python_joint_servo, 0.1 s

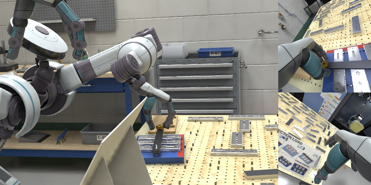R joints 32 116 32 52 112 -92 -22, 562 -812 442, 0 0 -100, 100 0 0, 119, tips 21 -14 152, 30 130 154, 6 130 155. L joints 149 24 -97 120 80 -103 125, 634 -26 73, -1 -1 -100, -84 -54 1, 36, tips 21 -30 153, 33 -86 154, 9 -86 155. Torso joints 273. Camera 944 -1650 521, -22 96 -19, 97 22 -6
right.servo_j([0.558, 2.020, 0.563, 0.904, 1.959, -1.613, -0.385])
right.gripper.move(0.119)
right.move_thumb(0.021, -0.014, 0.152)
right.move_index(0.030, 0.130, 0.154)
right.move_middle(0.006, 0.130, 0.155)
left.servo_j([2.601, 0.418, -1.696, 2.097, 1.388, -1.798, 2.177])
left.gripper.move(0.036)
left.move_thumb(0.021, -0.030, 0.153)
left.move_index(0.033, -0.086, 0.154)
left.move_middle(0.009, -0.086, 0.155)
torso.move(0.273)

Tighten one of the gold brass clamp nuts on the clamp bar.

right.servo_j([0.557, 2.020, 0.564, 0.902, 1.960, -1.614, -0.386])
left.servo_j([2.607, 0.406, -1.703, 2.092, 1.389, -1.814, 2.189])
left.move_thumb(0.021, -0.029, 0.153)
left.move_middle(0.009, -0.087, 0.154)
